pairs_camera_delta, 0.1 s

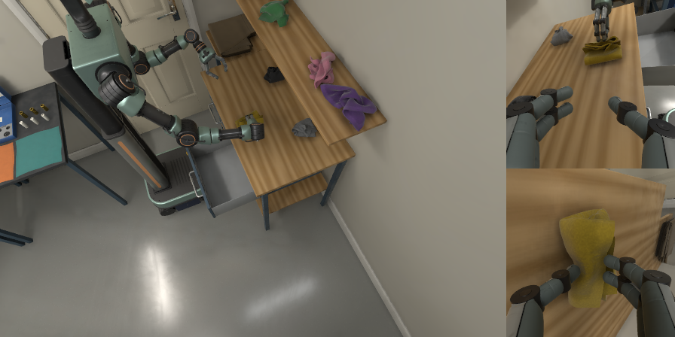R -13 -240 1567, -13 -29 95, -27 -91 -31, 28, tips 0 -22 145, 12 25 147, -12 23 147. L -178 -526 1596, 63 74 23, -78 61 14, 44, tips 0 31 145, 12 -30 147, -12 -30 146. Base. Camera 2148, -6 -44 -90

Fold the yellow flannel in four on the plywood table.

R: position x=+5 y=+9 z=-8 rotation rx=-0.7 ry=+0.8 rz=+0.0 grip=-1 thumb thumb_x=+0 thumb_y=+0 thumb_z=+0 index index_x=+0 index_y=-1 index_z=+0 middle middle_x=+0 middle_y=+0 middle_z=+0 | L: position x=+0 y=+0 z=+0 grip=+1 thumb thumb_x=+0 thumb_y=+0 thumb_z=+0 index index_x=+0 index_y=+0 index_z=+0 middle middle_x=+0 middle_y=+0 middle_z=+0 | base forward=+0 left=+0 turn_left=+0.0
